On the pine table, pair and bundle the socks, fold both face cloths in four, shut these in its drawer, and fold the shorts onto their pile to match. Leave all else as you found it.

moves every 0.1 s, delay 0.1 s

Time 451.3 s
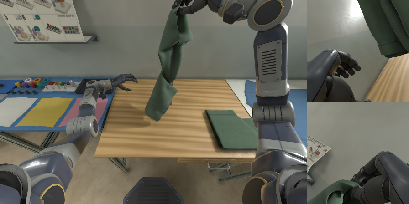C549 R519515366438553558461415536001t515536626i522551626m501552626r487547622l472549610e597573300 L465620392571564528440577477060t515491624i521416625m504416625r487416622l472413609e429600302 E500549

hold
hold
hold
hold
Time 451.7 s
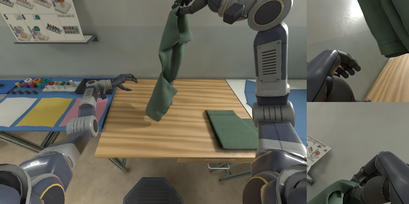C549 R519515366438553558461415536001t515536626i522551626m501552626r487547622l472549610e597573300 L465620392571564528440577477060t515491624i521416625m504416625r487416622l472413609e429600302 E500549

hold
hold
hold
hold
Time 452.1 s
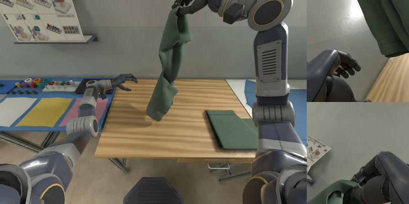C549 R519515366438553558461415536001t515536626i522551626m501552626r487547622l472549610e597573300 L465620392571564528440577477060t515491624i521416625m504416625r487416622l472413609e429600302 E500549

hold
hold
R502499498 L495497494499499501500
R505499497 L490495488498498502500
R509500495 L483493480497496504500
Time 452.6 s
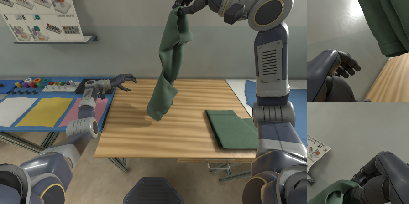C549 R520515366438553558461415536001t515536626i522551626m501552626r487547622l472549610e597574300 L463619391570565528440576475060t515491624i521416625m504416625r487416622l472413609e429601300 E500549

R512500494 L477491475496494506500
R513500494500500499500 L474489472495493506500
R513500495 L473489471495493506500
R514501496 L473489471495493506500e488514477
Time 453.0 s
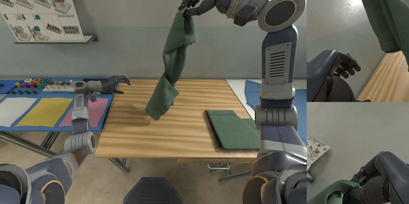C549 R526516364438554558460416536001t515536626i522551626m501552626r487547622l472549610e600575298 L451615379560574530436567463060t515491624i521416625m504416625r487416622l472413609e425614287 E500549

R514501496 L473489472495493506500
R514501495 L472489472495493506500
R514500494499500500500 L472489471495493507500
R514500494 L473490472495493507500
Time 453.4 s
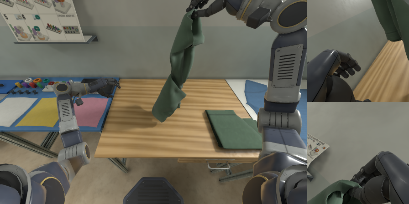C549 R531517363438554558460416537001t515536626i522551626m501552626r487547622l472549610e601577296 L440611368550581531435559452060t515491624i521416625m504416625r487416622l472413609e422618280 E500549

R514500495500500499500 L473490472495493506500
R513501495 L473489472495493506500
R513501495 L473489472495493507500
R514500495e506501493 L472490472495493507500
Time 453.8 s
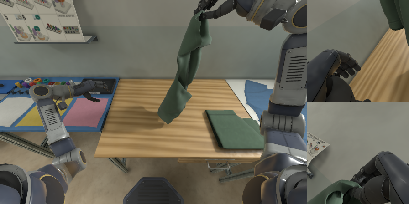C549 R537517361439555557460416537001t515536626i522551626m501552626r487547622l472549610e603578294 L427607356538588530436548440060t515491624i521416625m504416625r487416622l472413609e418620274 E500549

R514501494499500500500 L472490472494493506500
R514501494 L473489472494493506500
R514500495 L473489473495493507500
R513500495500500499500 L473490474495493507500e480494489
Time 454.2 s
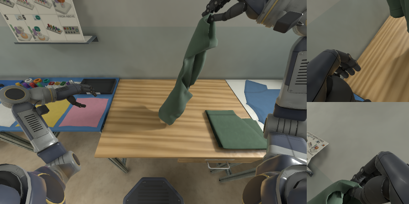C549 R544518360439555557460417538001t515536626i522551626m501552626r487547622l472549610e606580291 L414603343526593526439536429060t515491624i521416625m504416625r487416622l472413609e414619270 E500549

R512500495 L475491475495494506500e475492484
R509500496 L481493480496496504500e479492485
R506500497 L488495487498497503500e485494488
R504499498 L494497494e492497493
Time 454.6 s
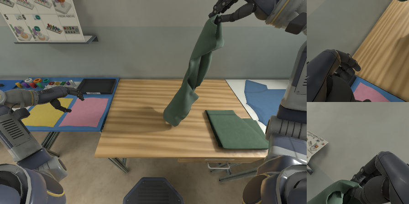C549 R548519359439556557459417538001t515536626i522551626m501552626r487547622l472549610e607580289 L404600334516596522443527422060t515491624i521416625m504416625r487416622l472413609e405616264 E500549

L499499498
hold
hold
hold
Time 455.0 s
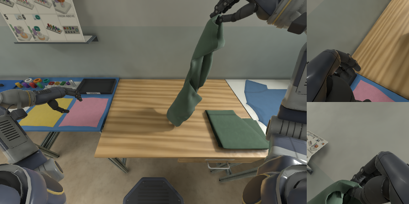C549 R549519359439556557459417538001t515536626i522551626m501552626r487547622l472549610e607580289 L403600333515597521444526422060t515491624i521416625m504416625r487416622l472413609e403615262 E500549

hold
R499499497
R499498497
hold
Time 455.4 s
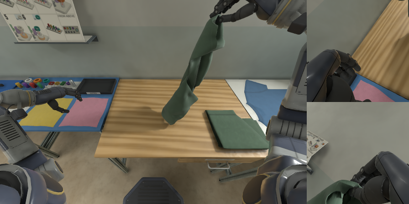C549 R549519358439556557459417538001t515536626i522551626m501552626r487547622l472549610e607580289 L403600333515597521443526422060t515491624i521416625m504416625r487416622l472413609e403615262 E500549

hold
hold
hold
hold
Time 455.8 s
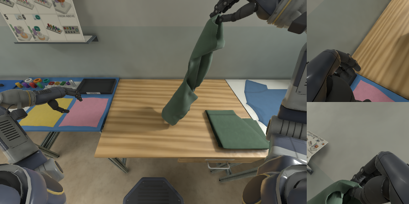C549 R549518358439556557459417538001t515536626i522551626m501552626r487547622l472549610e607580289 L403600333515597521443526422060t515491624i521416625m504416625r487416622l472413609e403615262 E500549

hold
hold
hold
hold
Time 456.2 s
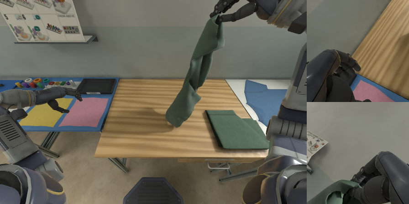C549 R549518358439556557459417538001t515536626i522551626m501552626r487547622l472549610e607580289 L403600333515597521443526422060t515491624i521416625m504416625r487416622l472413609e403615262 E500549

R497504498
R494510497499500499500
R490517495
R486524495499500499500
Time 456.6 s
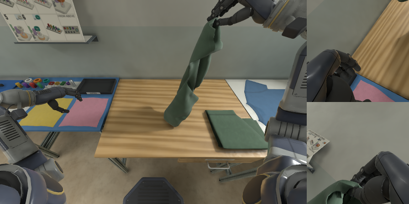C549 R547522358440557556458418539001t515536626i522551626m501552626r487547622l472549610e607582289 L403600333515597521443526422060t515491624i521416625m504416625r487416622l472413609e403615262 E500549

R484527495498500498500
R483527495498500498500e496516493
R482527496498500498500e496515493
R482527497498500498500
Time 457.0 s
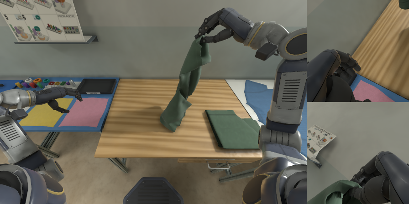C549 R540535356442560555456420541001t515536626i522551626m501552626r487547622l472549610e605590286 L403600333515597521443526422060t515491624i521416625m504416625r487416622l472413609e403616262 E500549

R481527498498499498500
R479526499498499497500
R478526499498500497500
R478525499498500498500
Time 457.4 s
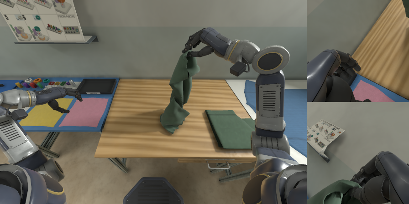C549 R531547356444564552453423543000t515536626i522551626m501552626r487547622l472549610e602597284 L403600333515597521443526422060t515491624i521416625m504416625r487416622l472413609e404616262 E500549

R479525499498500498500
R478525499498500497500e493509499
R478524499498500497500e493508500
R478524499498500498500e491510500
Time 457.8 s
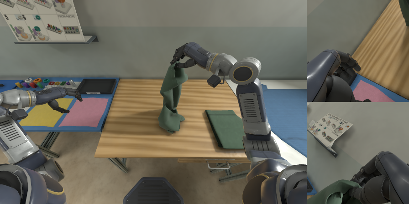C549 R520560356446568550450427546000t515536626i522551626m502552626r487547622l472549610e597603284 L403600333515597521443526422060t515491624i521416625m504416625r487416622l472413609e404615262 E500549

R477525500498500498500
R477525500498500498500
R478525499498500498500
R479525499498500498500
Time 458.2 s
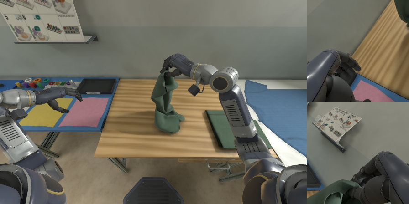C549 R510570356448571548448430548000t515536626i522551626m502552626r487547622l472549610e593607284 L403600333515597521443526422060t515491624i521416625m504416625r487416622l472413609e403615262 E500549

R479525499499500498500
R478525499499500498500
R478524499498500498500
R478524499498501498500
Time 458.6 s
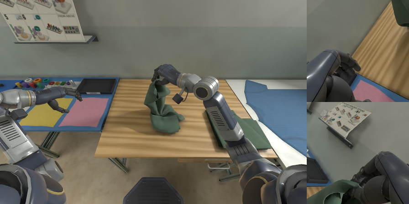C549 R500582356450574546445432550000t515536626i522551626m502552626r487547622l472549610e587612283 L403600333515596521443526422060t515491624i521416625m504416625r487416622l472413609e404615262 E500549

R478525499499500498500
R479525499499500498500e489506499
R479525500498500498500
R478525499498500498500
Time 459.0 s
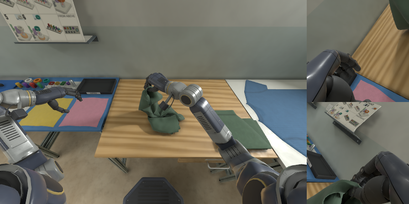C549 R491594357453577544443436552000t515536626i522551626m502552626r487547622l472549610e581615282 L403600333515596521443526422060t515491624i521416625m504416625r487416622l472413609e404615262 E500549

R479525499
R479525499498500499500
R479525499498500498500
R480525500499500498500
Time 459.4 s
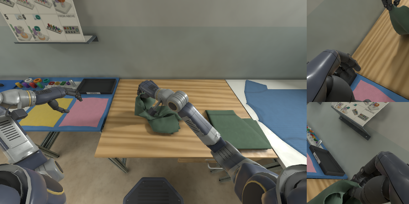C549 R481606357455579541442439554000t515536626i522551626m502551626r487547622l472549610e575619281 L403600333515596521443526422060t515491624i521416625m504416625r487416622l472413609e404615262 E500549

R480525500499499498500
R480526499498499498500
R480526499
R480525500499499499500
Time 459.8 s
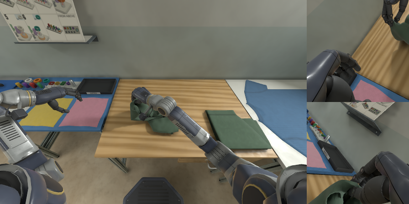C549 R470619357457582539439442554000t515536626i522551626m502551626r487547622l472549610e568621282 L403600333515596521443526422060t515491624i521416625m504416625r487416622l472413609e404615262 E500549

R480526500498499498500
R481526499498499498500
R482525499
R483523499499500499500
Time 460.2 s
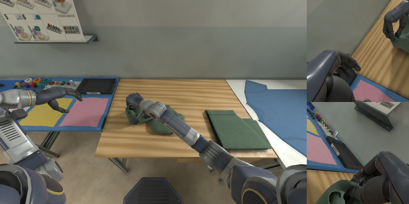C549 R462630357459584536437445555000t515536626i522551626m502551626r487547622l472549610e564621283 L403600333515596521443526422060t515491624i521416625m504416625r487416622l472413609e404615262 E500549

R487517499499500499500
R492511499
R497505499500500500500
hold
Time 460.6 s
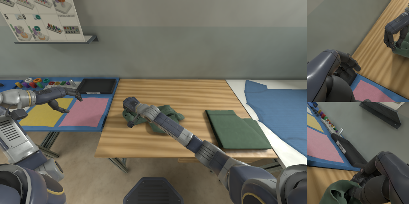C549 R457637357460585535436447555000t515536626i522551626m502551626r487547622l472549610e559621283 L403600333515596521443526422060t515491624i521416625m504416625r487416622l472413609e404615262 E500549

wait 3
R501499500
hold
R501499500
hold
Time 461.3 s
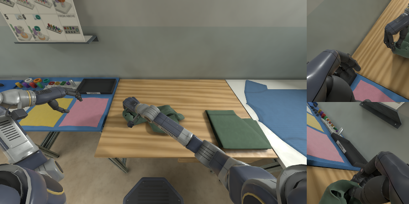C549 R457637357460585535436447555000t515536626i522551626m502551626r487547622l472549610e559621283 L403600333515596521443526422060t515491624i521416625m504416625r487416622l472413609e404615262 E500549

hold
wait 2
R498502499499500498500
R495506499497500497500
R490512500495500495500e491490515
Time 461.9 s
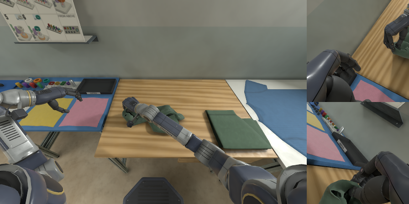C549 R455639357462586533435450557000t515536626i522551626m502551626r487547622l472549610e557620285 L403600333515596521443526422060t515491624i521416625m504416625r487416622l472413609e404615262 E500549

R486517501494500492500
R484518501493500491500
R484517500493500492500
R488512499495500494500
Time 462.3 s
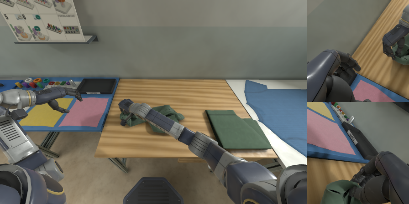C549 R449647358474594524429465561000t515536626i522551626m502551626r487547622l472549610e550614292 L403600333515596521443526422060t515491624i521416625m504416625r487416622l472413609e404615262 E500549

R493508499497500496500
R498503499498500499500
R500500499
hold
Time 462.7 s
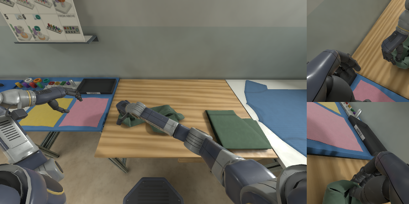C549 R447650358477595520428469562000t515536626i522551626m502551626r487547622l472549610e547612294 L404600333515596521443526422060t515491624i521416625m504416625r487416622l472413609e404615262 E500549

hold
Rt505540480m503490495l500501500
Rt503526489i498491496m502499498r499509501l499507501
Rt500496499i499514501m502518501r498524502l497522502
Rt500476499i500529500m500530501r499530501l500534500
Rt500468500i499530499m501525500r500527499l501528499
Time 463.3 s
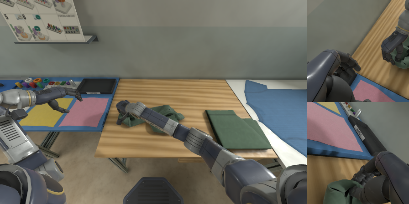C549 R447650358477595520428469562002t515538625i522555626m503557626r486557623l470557611e547612294 L403600333515596521443526422060t515491624i521416625m504416625r487416622l472413609e404615262 E500549

Rt500475499i499520498r502515498
Rt500490499i499509499m501507499r501508498l502506498
Rt500499500i500502500r501503499
hold
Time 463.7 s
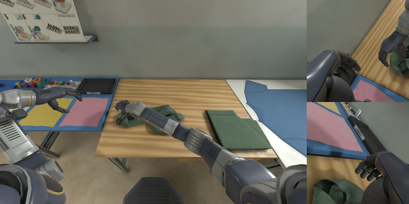C549 R447650358477595520428469562059t515509624i521584625m504582626r487583622l472585610e547612294 L403600333515596521443526422060t515491624i521416625m504416625r487416622l472413609e404615262 E500549

Rl500501500
hold
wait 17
R501493499
R501485499
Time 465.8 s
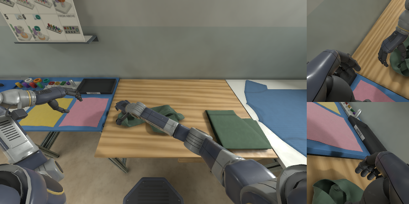C549 R447649358477595520428469562060t515509625i521584626m504585626r487584621l472587609e547612294 L403600333515596521443526422060t515491624i521416625m504416625r487416622l472413609e404615262 E500549

R501475499
R501467499
R501464499
R501465499
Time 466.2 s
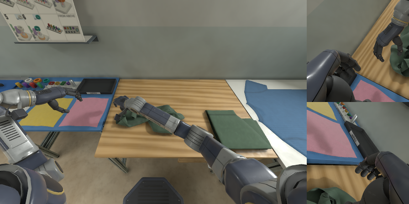C549 R447636358476595520428469562060t515509625i521584626m504585626r487585621l472587609e547609297 L403600333515596521443526422060t515491624i521416625m504416625r487416622l472413609e404615262 E500549

R501473499
R501482499
R500490499
hold
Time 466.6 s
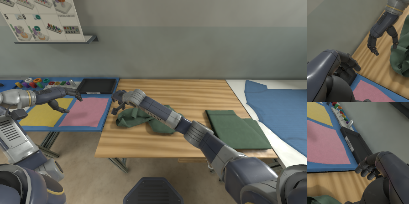C549 R447627358477595520428469562060t515509625i521584626m504585626r487585621l472587609e547607299 L403600333515596521443526422060t515491624i521416625m504416625r487416622l472413609e404615262 E500549

hold
hold
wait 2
R510496498e508499501
R520492496500499500500
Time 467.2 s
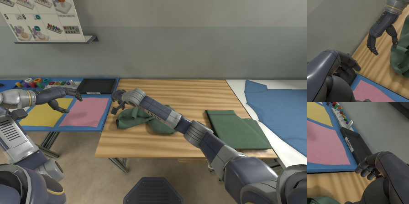C549 R447627357477595520428469562060t515509625i521584626m504585626r488585621l472587609e547607300 L404600333515596521443526422060t515491624i521416625m504416625r487416622l472413609e404615262 E500549

R532488494
R542485493500498500500
R548485493501498501500
R550486493501498501500e535509486
